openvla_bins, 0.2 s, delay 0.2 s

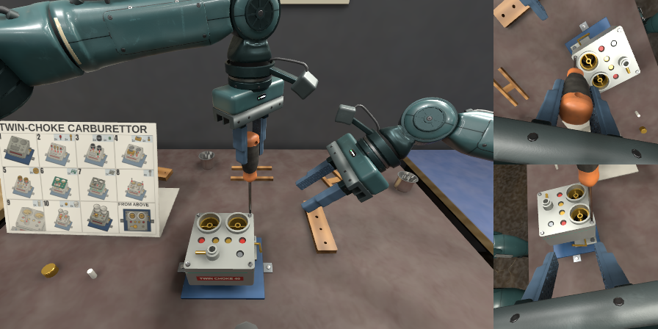R 111 54 414, -72 55 42, 0 -61 79, 48. L 6 -23 401, 1 80 60, -71 43 -56, 31. Base. Head 0 37. Camera 519, 0 -80 -60

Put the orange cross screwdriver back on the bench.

117 118 118 128 128 128 116 124 136 122 105 109 82 0 128 128 128 128 128
